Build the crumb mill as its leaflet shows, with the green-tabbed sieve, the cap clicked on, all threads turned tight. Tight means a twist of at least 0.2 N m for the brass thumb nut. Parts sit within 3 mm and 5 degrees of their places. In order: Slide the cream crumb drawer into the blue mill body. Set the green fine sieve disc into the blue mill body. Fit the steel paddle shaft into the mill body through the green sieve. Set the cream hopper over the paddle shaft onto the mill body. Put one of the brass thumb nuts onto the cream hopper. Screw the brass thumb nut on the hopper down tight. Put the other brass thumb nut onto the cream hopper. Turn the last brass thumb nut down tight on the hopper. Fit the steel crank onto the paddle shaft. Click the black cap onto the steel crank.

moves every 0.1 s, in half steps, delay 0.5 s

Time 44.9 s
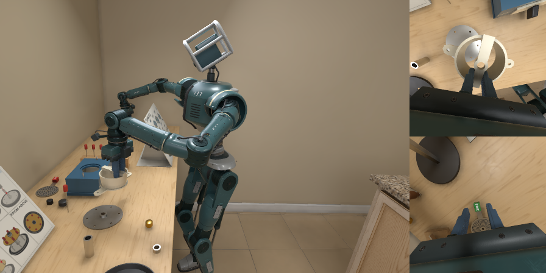C519 R374635659519598493465501406038e434556659 L427614444500600500540500592017e498574424

R498548504
R500544500
R500536500
R500522500
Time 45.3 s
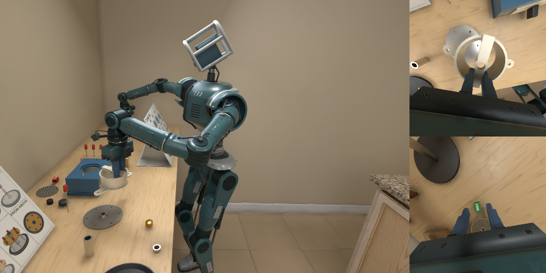C519 R373639660519598493465500406038e432557658 L427614444500600500540500592017e498574424

hold
hold
R500500500500500500462
hold
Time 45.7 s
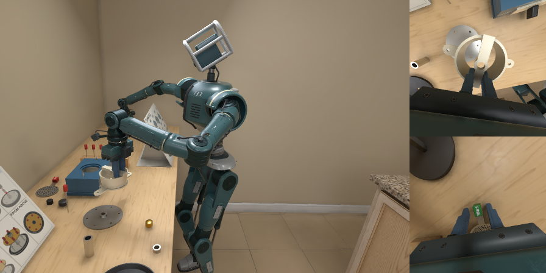C519 R373649661519598493465500406038e428560655 L427614444500600500540500592017e498574424

hold
hold
hold
hold
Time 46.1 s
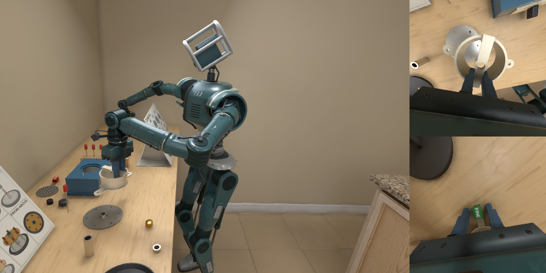C519 R373650661519598493465500406036e428561654 L427614444500600500540500592017e498574424

R500496500
R500478500
R500458500
R500452502
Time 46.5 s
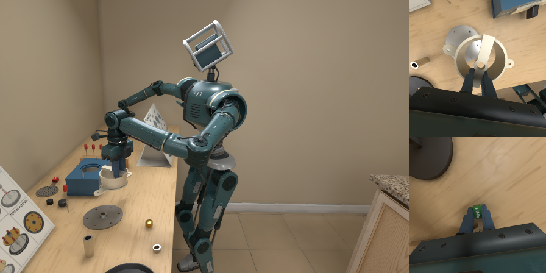C519 R373650661519598493465500406017e428561654 L427614444500600500540500592017e498574424

R500458502
R500476500
hold
hold
R500500500
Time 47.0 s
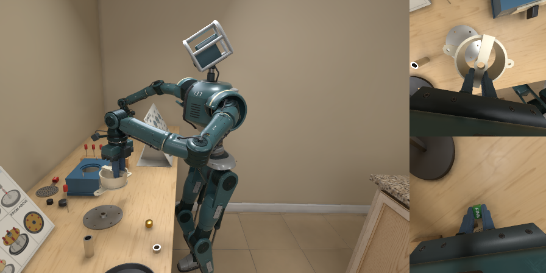C519 R373644661519598493465500406017e431558657 L427614444500600500540500592017e498574424

R500498496
R505488478500498500500
R508478454500496500500
R513466428500496500500
R515458410500494500500
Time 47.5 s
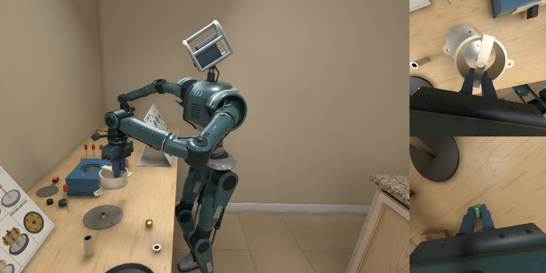C519 R373640661519598493465500406017e432558657 L427614444500600500540500592017e498574424

R517454403500492500500
R515454400500492500500
R515456402500494498500
R517454401498494498500e485486485
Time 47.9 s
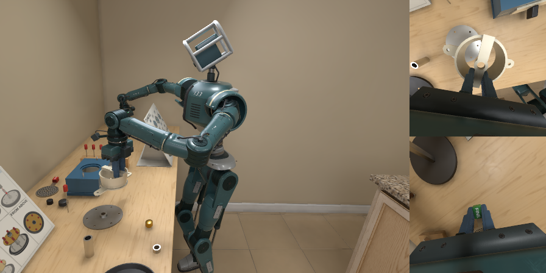C519 R374637654520598493467500406017e434557660 L427614444500600500540500592017e498574424

R517454401498492500500e481484483
R518454399500492500500e475482479
R517456401500494498500
R516456398500494500500
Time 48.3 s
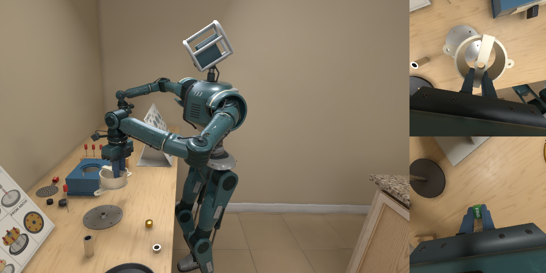C519 R377627633520598495472500404017e435555660 L427614444500600500540500592017e498574424

R516462398498492500500
R518468397498492500500
R518476395500492500500
R518482391500492500500e454478440
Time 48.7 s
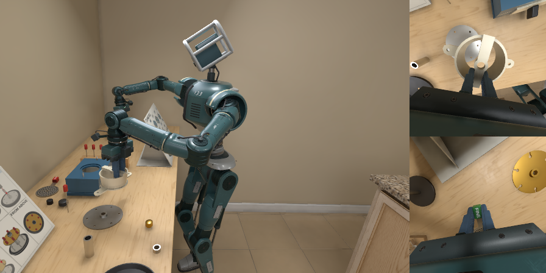C519 R381616609521598496477501403017e430552656 L427614444500600500540500592017e498573424

R518490391500494500500e454476432
R518496393498494500500e457480426
R518500393498492500500
R518500391498492500500
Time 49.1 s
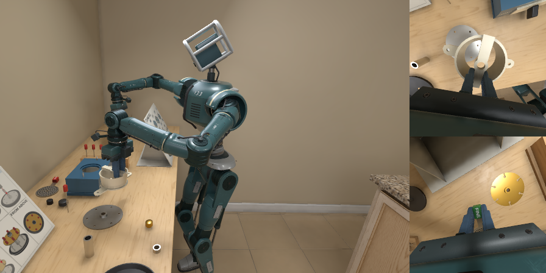C519 R385610590521598496482500402017e421548647 L427614444500600500540500592017e498573424

R520500391500494500500
R518500391500494500500
R518500391500492500500
R518502393498492500500
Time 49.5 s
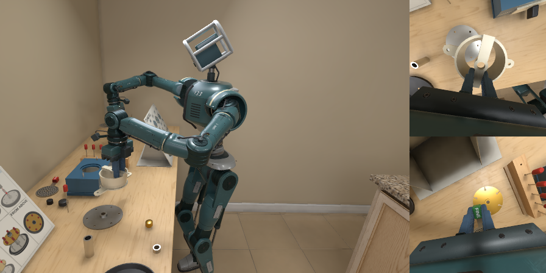C519 R388608567521598498488500401017e411544631 L427614444500600500540500592017e498573424

R518508393498494502500
R518512393498494502500
R518520395500492500500e504510392
R518526395500492500500
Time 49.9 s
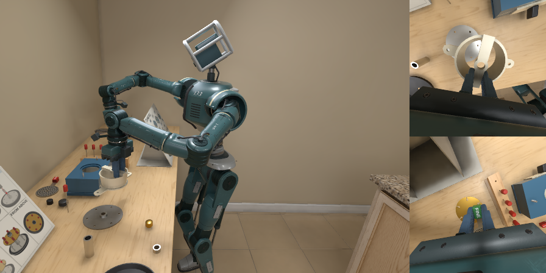C519 R392608543522598499493501400017e405543611 L427614444500600500540500592017e498573424

R516532396500494502500
R516536396498494502500
R515538402498494502500
R513538414498494502500
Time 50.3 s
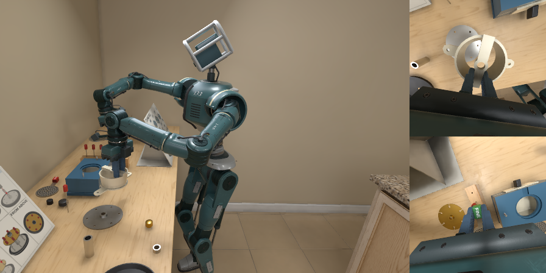C519 R396610520522598500498500400017e404545588 L427614444500600500540500592017e498573424

R508540446
R503540480
R496526500
R496510502500500500500
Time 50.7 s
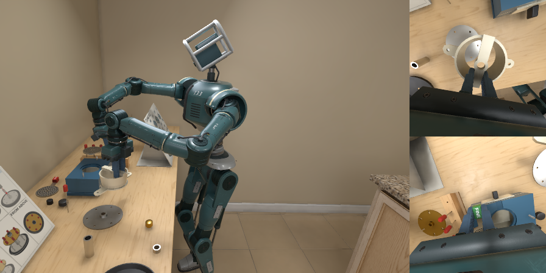C519 R400617497522597501504501400017e409552565 L427614444500600500540500592017e498573424

hold
hold
R504508502500498502500
R508518504500496502500
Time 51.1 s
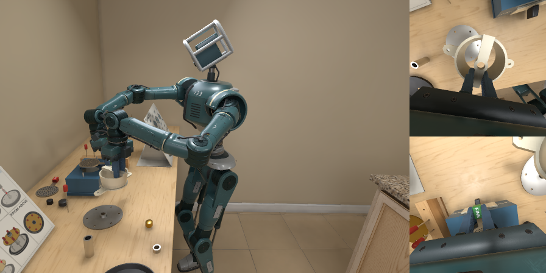C519 R401626488522598501506500400017e414557557 L427614444500600500540500592017e498573424

R506518504
R500510502
R498504498
hold
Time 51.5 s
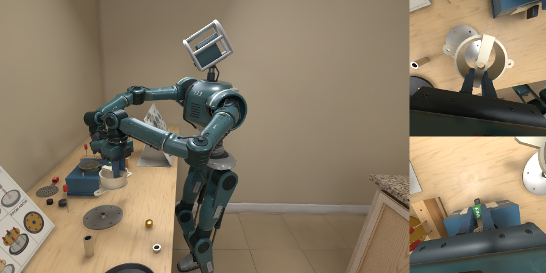C519 R401627488521598501506500400017e414558557 L427614444500600500540500592017e498573424

R502502498
R502502500
R502504502
hold
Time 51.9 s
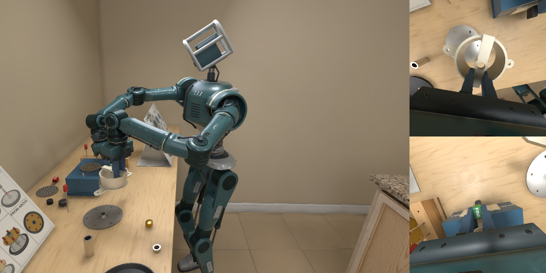C519 R402629488521598502507500400017e414559557 L427614444500600500540500592017e498573424

R500504502
R498506500
hold
hold
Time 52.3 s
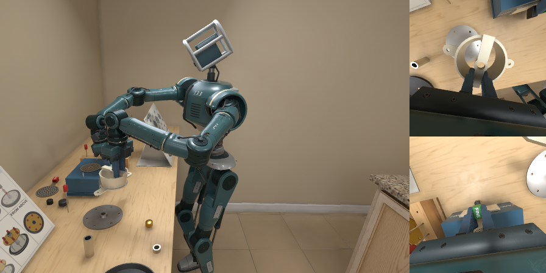C519 R402630488521598502507500400017e414559557 L427614444500600500540500592017e498573424

hold
R500504500500500500511
hold
hold
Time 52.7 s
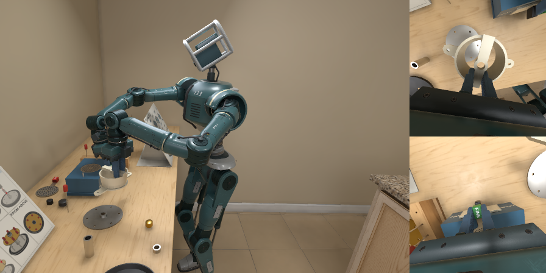C519 R402631488521598501508500400017e414560557 L427614444500600500540500592017e498573424

hold
R500484500
R500458500
R491444520500494500510
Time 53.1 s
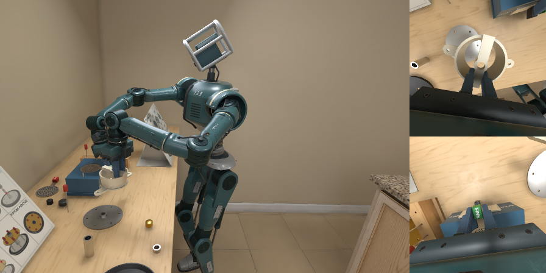C519 R402631488521598501508500400028e414560557 L427614444500600500540500592017e498573424

R480448555500480500500
R467456587500470498500
R460466601500466498500
R456470607502464498500
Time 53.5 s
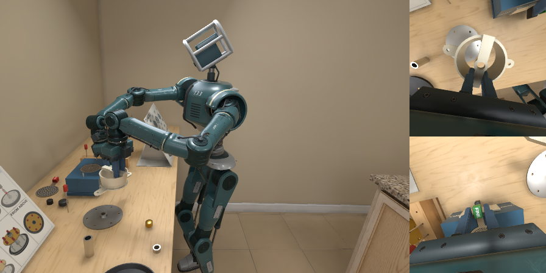C519 R402627488521598502507500400028e414558557 L427614444500600500540500592017e498573424

R456472609502462498500
R458474607502462498500
R458474609502462498500
R460476609502464500500e495478580
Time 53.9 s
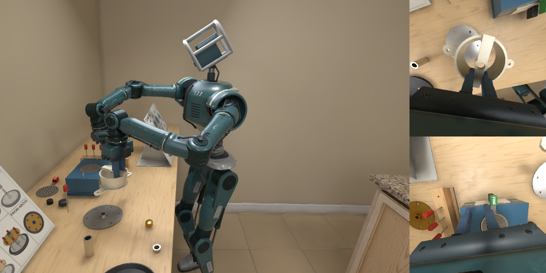C519 R395617507520598506529500404038e407551572 L427614444500600500540500592017e498573424

R464480611502464500500e501478584
R468484613502462498500
R470490615502462498500
R474496615500462500500
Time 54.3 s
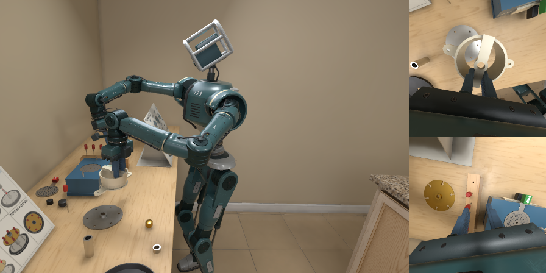C519 R387612527519598511552500415038e403547590 L427614444500600500540500592017e498573424

R478498615500464500500
R480498615502464500500
R480500615502462498500
R480500615502462498500
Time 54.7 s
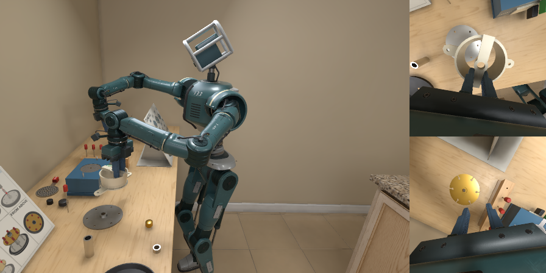C519 R380608551515597517573500432038e404544609 L427614444500600500540500592017e498573424

R478500617502464500500e539504577
R480500615502464500500e542504571
R480500615502462500500e546506568
R480500615502462500500
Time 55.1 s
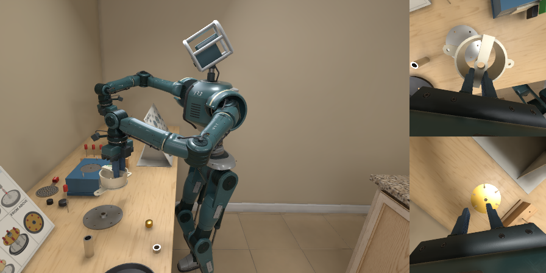C519 R375608576510597520589500455038e410545628 L427614444500600500540500592017e498573424

R480500615502464500500
R480500615502464500500
R480500613502462500500
R478500615502462498500
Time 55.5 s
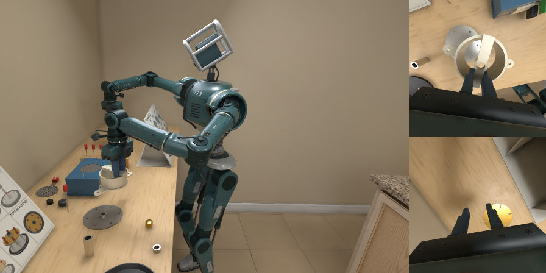C519 R370608604503597523599501484038e419546644 L427614444500600500540500592017e498573424

R478500613502462498500
R480500613502462500500
R484502614500462500500
R488504614500462500500
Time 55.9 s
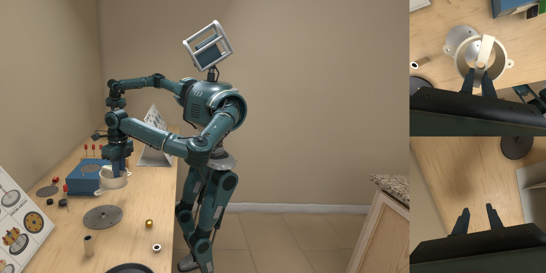C519 R367608626497597524600501508038e430550656 L427614444500600500540500592017e498574424

R494506614502462500500
R500510614502462502500
R504510614502462502500
R508512612502464500500
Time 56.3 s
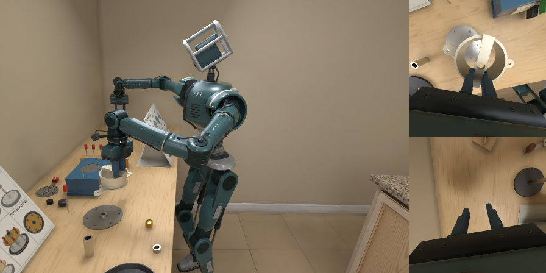C519 R363608650491597522594500535038e438554662 L427614444500600500540500592017e498574424

R510514612502464500500
R510514610500462502500
R510514606500464502500
R509520582502472500500
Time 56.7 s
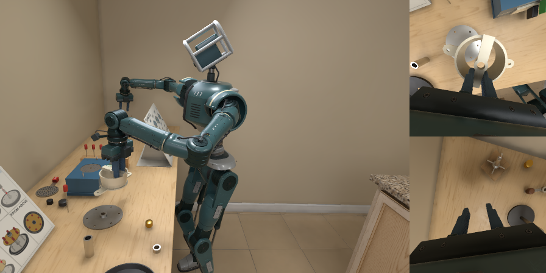C519 R362610675485597520580500560038e446557667 L427614444500600500540500592017e498574424

R504530544502484500500
R499530516502492500500
hold
R500504500
